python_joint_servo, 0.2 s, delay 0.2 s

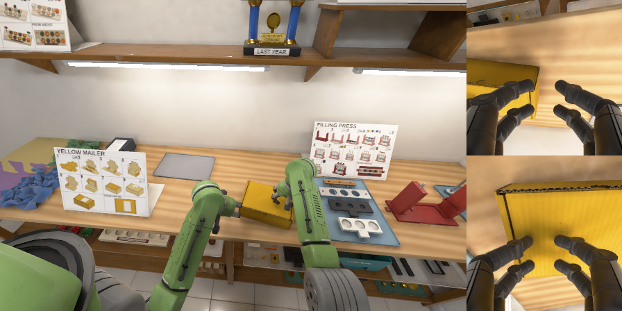R joints -14 -1 72 36 37 -114 -35, 597 -74 104, 24 4 -97, 6 100 6, 25, tips 19 -21 146, 18 21 146, -18 21 147, -18 -21 147. L joints -8 -40 69 93 40 -115 -43, 477 135 133, 46 -10 -88, 2 99 -10, 25, tips 18 21 146, 18 -21 146, -18 -21 146, -18 21 146. Torso joints 719. Base. Camera 114 22 754, 72 19 -66, 26 -97 0
right.servo_j([-0.241, -0.019, 1.249, 0.634, 0.638, -1.983, -0.617])
right.gripper.move(0.025)
right.move_thumb(0.019, -0.021, 0.146)
right.move_index(0.018, 0.021, 0.146)
right.move_middle(-0.018, 0.021, 0.147)
right.move_ring(-0.018, -0.021, 0.147)
left.servo_j([-0.136, -0.705, 1.210, 1.616, 0.696, -2.003, -0.756])
left.gripper.move(0.025)
left.move_thumb(0.018, 0.021, 0.146)
left.move_index(0.018, -0.021, 0.146)
left.move_middle(-0.018, -0.021, 0.146)
left.move_ring(-0.018, 0.021, 0.146)
torso.move(0.719)
base.move(0.000, 0.000, 0.000)

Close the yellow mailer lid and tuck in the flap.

right.servo_j([-0.240, -0.024, 1.234, 0.640, 0.628, -1.961, -0.629])
right.gripper.move(0.027)
right.move_thumb(0.019, -0.023, 0.147)
right.move_index(0.018, 0.020, 0.146)
left.servo_j([-0.139, -0.703, 1.211, 1.613, 0.693, -2.004, -0.752])
left.gripper.move(0.026)
left.move_middle(-0.018, -0.022, 0.146)
